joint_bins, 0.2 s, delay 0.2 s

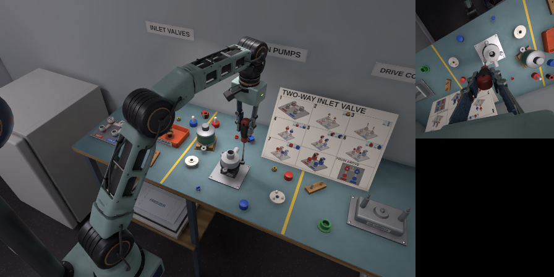R joints 16 28 -5 62 2 89 -10, 551 -179 243, 0 -1 -100, 19 98 -1, 31. Torso joints 296. Base. Camera -159 -410 868, 65 35 -68, 45 -89 -2

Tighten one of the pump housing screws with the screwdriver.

120 131 113 125 136 131 210 0 128 128 128 128
